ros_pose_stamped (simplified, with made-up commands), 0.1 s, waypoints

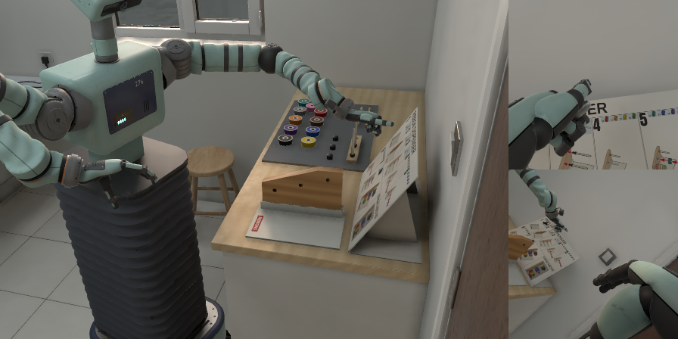R 399 -306 338, 35 36 -86, 61 61 50, 81, tips 13 -10 103, 18 89 104, 3 90 105. L 712 270 263, 52 -40 -75, -77 -60 -22, 0, tips 46 -84 65, 19 -39 47, 4 -38 45. Base. Camera 1089 -861 875, -49 71 -51, 84 55 -5
right_pose: {position: {x: 0.3985, y: -0.3057, z: 0.3382}, orientation: {x: 0.371, y: 0.891, z: 0.241, w: 0.097}}
right_gripper: {position: 0.0806}
right_thumb: {thumb_x: 0.0127, thumb_y: -0.0104, thumb_z: 0.1033}
right_index: {index_x: 0.0178, index_y: 0.0890, index_z: 0.1043}
right_middle: {middle_x: 0.0034, middle_y: 0.0897, middle_z: 0.1053}
left_pose: {position: {x: 0.7118, y: 0.2697, z: 0.2630}, orientation: {x: 0.825, y: -0.443, z: 0.346, w: 0.054}}
left_gripper: {position: 0.0000}
left_thumb: {thumb_x: 0.0458, thumb_y: -0.0843, thumb_z: 0.0652}
left_index: {index_x: 0.0191, index_y: -0.0392, index_z: 0.0475}
left_middle: {middle_x: 0.0038, middle_y: -0.0380, middle_z: 0.0449}
base: {forward: 0.0000, left: 0.0000, turn_left: 0.000}

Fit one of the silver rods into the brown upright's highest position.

right_pose: {position: {x: 0.3969, y: -0.3047, z: 0.3392}, orientation: {x: 0.371, y: 0.892, z: 0.240, w: 0.098}}
right_thumb: {thumb_x: 0.0126, thumb_y: -0.0103, thumb_z: 0.1033}
right_middle: {middle_x: 0.0034, middle_y: 0.0896, middle_z: 0.1053}
left_pose: {position: {x: 0.7107, y: 0.2702, z: 0.2642}, orientation: {x: 0.824, y: -0.445, z: 0.347, w: 0.055}}
left_thumb: {thumb_x: 0.0457, thumb_y: -0.0843, thumb_z: 0.0651}
left_index: {index_x: 0.0192, index_y: -0.0410, index_z: 0.0465}
left_middle: {middle_x: 0.0038, middle_y: -0.0409, middle_z: 0.0446}
base: {forward: -0.0230, left: -0.0548, turn_left: -0.132}
